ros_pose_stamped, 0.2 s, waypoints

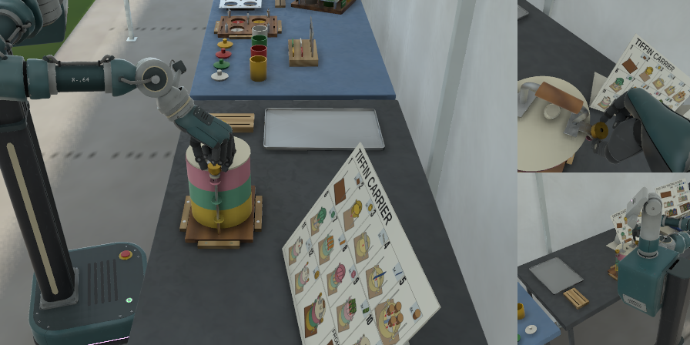R 383 -534 199, 0 0 -100, 91 -40 -1, 17, tips 14 24 124, 15 67 125, 6 45 69, -10 42 61, -21 41 56. Base. Camera 250 -1507 867, 18 80 -58, 97 -23 -1
pose: {position: {x: 0.3832, y: -0.5339, z: 0.1989}, orientation: {x: -0.838, y: -0.546, z: 0.001, w: 0.002}}
gripper: {position: 0.0166}
thumb: {thumb_x: 0.0141, thumb_y: 0.0244, thumb_z: 0.1242}
index: {index_x: 0.0152, index_y: 0.0671, index_z: 0.1255}
middle: {middle_x: 0.0062, middle_y: 0.0449, middle_z: 0.0692}
ring: {ring_x: -0.0103, ring_y: 0.0423, ring_z: 0.0614}
little: {little_x: -0.0214, little_y: 0.0407, little_z: 0.0560}
base: {forward: 0.0000, left: 0.0000, turn_left: 0.000}

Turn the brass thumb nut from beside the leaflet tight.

pose: {position: {x: 0.3834, y: -0.5339, z: 0.1989}, orientation: {x: -0.838, y: -0.546, z: 0.001, w: 0.002}}
thumb: {thumb_x: 0.0040, thumb_y: 0.0259, thumb_z: 0.1243}
index: {index_x: 0.0253, index_y: 0.0659, index_z: 0.1255}
middle: {middle_x: 0.0061, middle_y: 0.0448, middle_z: 0.0689}
ring: {ring_x: -0.0104, ring_y: 0.0422, ring_z: 0.0614}
little: {little_x: -0.0217, little_y: 0.0407, little_z: 0.0552}
base: {forward: -0.0001, left: 0.0000, turn_left: 0.000}
